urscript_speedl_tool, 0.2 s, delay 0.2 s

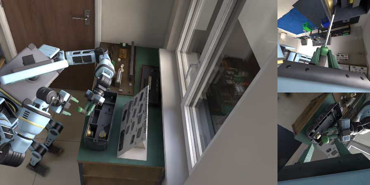R -225 1095 819, 44 83 35, 41 -53 74, 70. L -158 1194 867, -42 54 -73, 80 -17 -58, 25. Base. Camera 1461, 10 75 66, 99 -13 0

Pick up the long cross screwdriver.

speedl(in_tool([-0.015, 0.006, 0.094, 0.01, -0.01, 0.01]), a=5) # right
rq_move(133) # right
speedl(in_tool([0.000, 0.000, 0.000, 0.00, 0.00, 0.00]), a=5) # left
rq_move(219) # left
set_base([0.000, 0.000, 0.00])
